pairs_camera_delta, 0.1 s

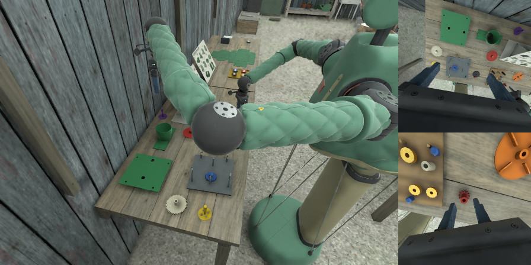R 295 -172 1542, -2 76 65, -24 -64 73, 40. L -154 -207 893, -1 76 65, 24 -63 74, 110. Base. Camera 944, 2 -75 -66

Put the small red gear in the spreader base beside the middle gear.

R: position x=-1 y=+5 z=+3 | L: position x=+0 y=+0 z=+0 | base forward=+0 left=+0 turn_left=+0.0
